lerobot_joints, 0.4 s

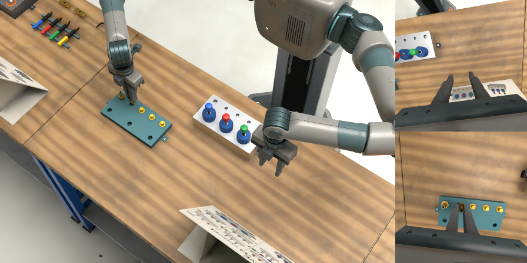R joints 79 60 -82 110 -96 90 -129, 558 -358 73, 0 0 -100, 3 100 0, 12. L joints 106 47 -97 112 -78 91 -115, 552 240 213, 0 1 -100, 0 100 1, 48. Torso joints 742. Base. Camera 1227 569 1701, -37 -34 -86, -62 78 -4
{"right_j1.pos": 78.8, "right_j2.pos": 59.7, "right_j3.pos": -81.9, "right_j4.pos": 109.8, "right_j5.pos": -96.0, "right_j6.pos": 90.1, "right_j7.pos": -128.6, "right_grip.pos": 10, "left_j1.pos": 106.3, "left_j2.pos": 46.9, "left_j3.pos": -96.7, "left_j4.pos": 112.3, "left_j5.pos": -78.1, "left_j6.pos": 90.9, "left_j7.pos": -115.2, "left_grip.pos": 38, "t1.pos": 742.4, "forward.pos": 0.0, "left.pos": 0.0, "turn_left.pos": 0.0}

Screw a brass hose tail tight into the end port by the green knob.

{"right_j1.pos": 81.3, "right_j2.pos": 55.1, "right_j3.pos": -80.5, "right_j4.pos": 122.9, "right_j5.pos": -93.3, "right_j6.pos": 94.3, "right_j7.pos": -123.5, "right_grip.pos": 0, "left_j1.pos": 106.3, "left_j2.pos": 46.9, "left_j3.pos": -96.7, "left_j4.pos": 112.3, "left_j5.pos": -78.1, "left_j6.pos": 90.9, "left_j7.pos": -115.2, "left_grip.pos": 38, "t1.pos": 742.5, "forward.pos": 0.1, "left.pos": -0.1, "turn_left.pos": 0.0}
